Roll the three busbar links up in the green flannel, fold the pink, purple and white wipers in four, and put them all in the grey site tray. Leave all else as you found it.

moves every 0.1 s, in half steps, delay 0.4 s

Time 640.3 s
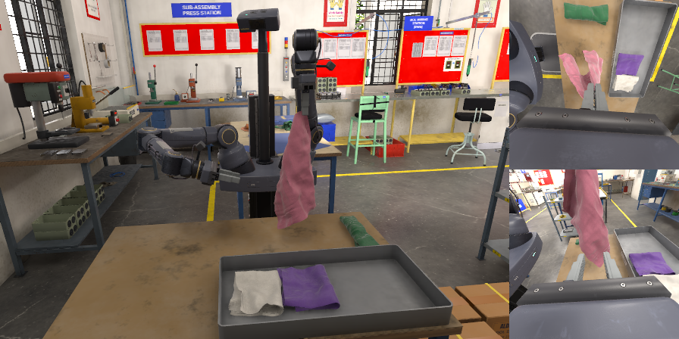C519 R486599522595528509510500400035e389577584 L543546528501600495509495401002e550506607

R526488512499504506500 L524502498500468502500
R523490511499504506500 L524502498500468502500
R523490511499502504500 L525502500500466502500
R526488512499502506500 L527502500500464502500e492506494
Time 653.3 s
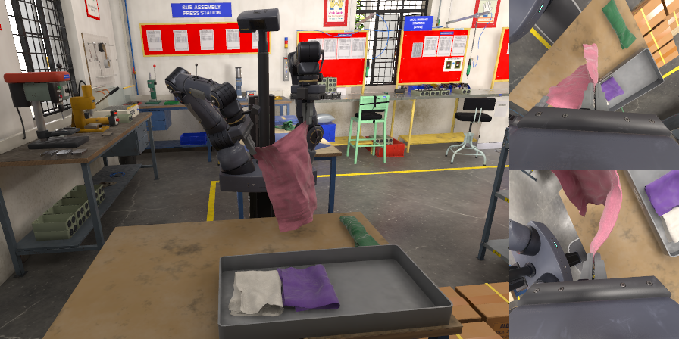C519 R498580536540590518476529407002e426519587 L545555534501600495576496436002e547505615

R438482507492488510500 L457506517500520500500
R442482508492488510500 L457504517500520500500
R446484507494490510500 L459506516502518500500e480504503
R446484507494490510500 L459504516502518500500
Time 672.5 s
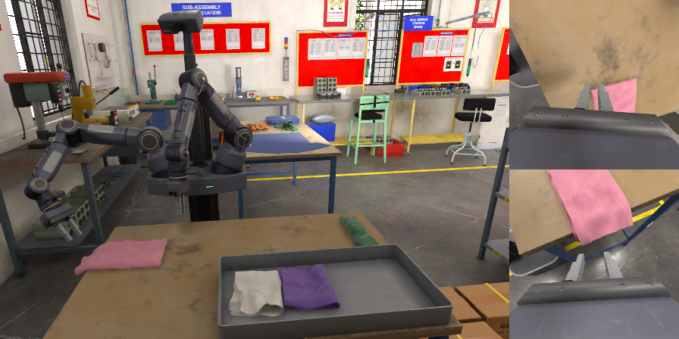C519 R329656520559578479472496404036e297571600 L428638533501598482483483403014e440519592

R503500487524516482504 L556480517506522499505
R503502487525516484500 L556482519508522498500e560482500
R503504487525516484504 L560482520508522498505e562484501
R504502485523514484500 L560484520506522501500e555486507
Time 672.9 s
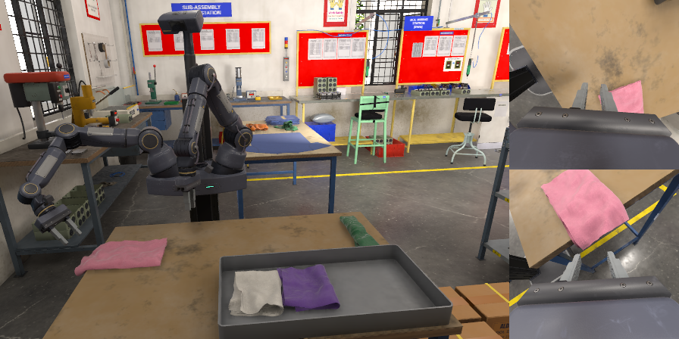C519 R328656518567573483461515409049e298574596 L438633535501599488469489405025e450515591

R503504485523514484504 L559482525506524501505e552486512
R504504485525514484500 L559484525506524499500
R505504486525514484504 L560486527506526499505
R503504487525514486500 L560490527504526499500
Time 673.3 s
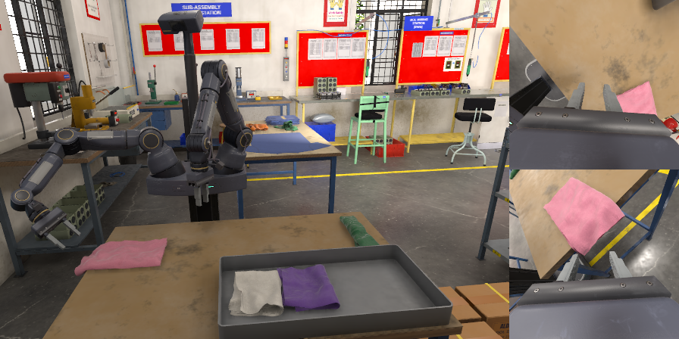C519 R329656515574566487454536419057e299579590 L450630538501600493455494411035e462511591

R503506489526514488504 L560492527504526499505
R503504489524514490500 L556494526504524499500
R503506489524512490505 L554496528504524499507
R504506491524512490500 L557498529502528500500
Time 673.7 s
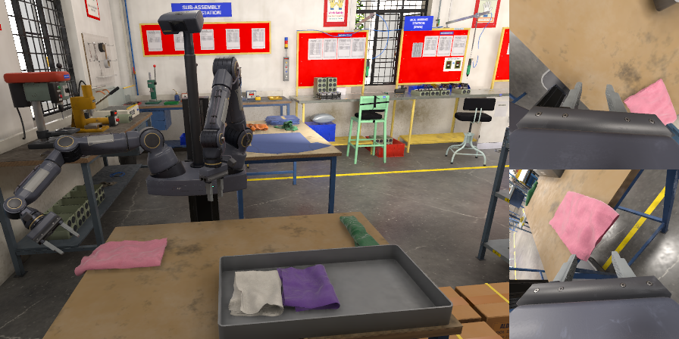C519 R329658511580559490452554432065e302586583 L462627543500600497440498420045e473508594

R506508492524512490504 L557500531502530500506
R509508494527512491500 L558502535500532500500
R513510493529512491504 L559502539500534500507
R517510494531514491500 L560504543500536500500
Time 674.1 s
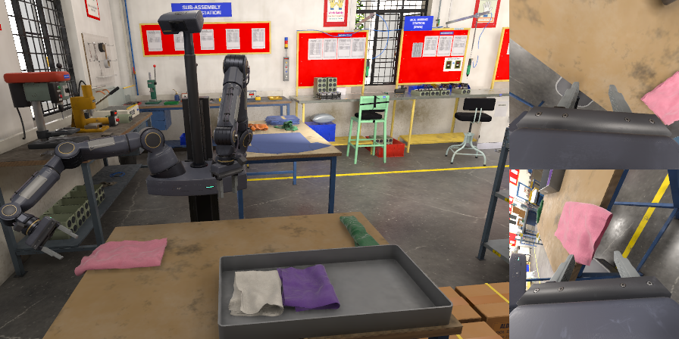C519 R329659508584554493451570448074e305591577 L473625548500600500426500433057e483507598

R517514496531514491504 L560504543500536500507
R517512496529512491500 L556506542500536500500
R517512496525512492504 L553506541500534500506
R516510496523510492500 L546504536500530498500
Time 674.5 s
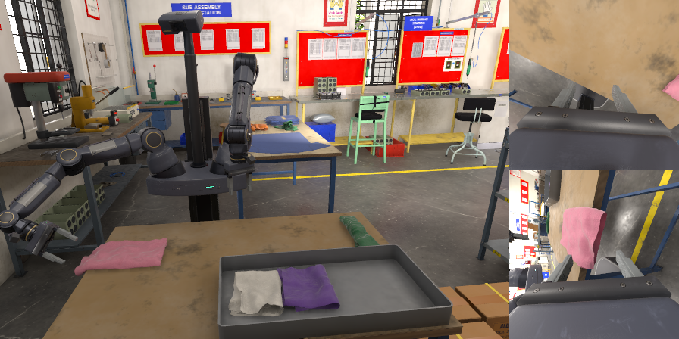C519 R331661506587549495453582467082e309596572 L485626555500600500413500451070e492506603

R514508497519508493505 L538502530500524498507
R510506498514506497500 L528502524500518500500
R506504501508504498500 L520502516500512500500
R504500501504502499500 L511502510
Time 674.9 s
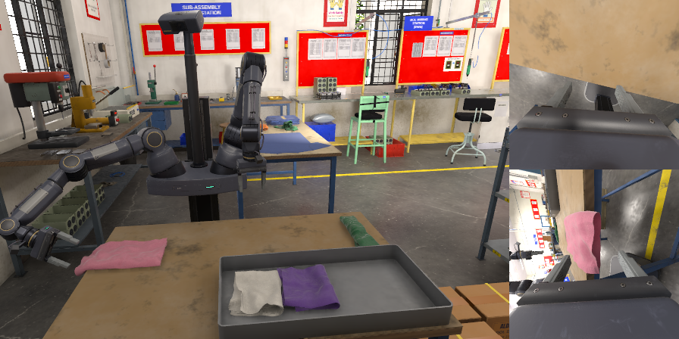C519 R334664505590544497456589487090e313602569 L495627562500600500404500472083e499506610

hold
L500500502
hold
hold
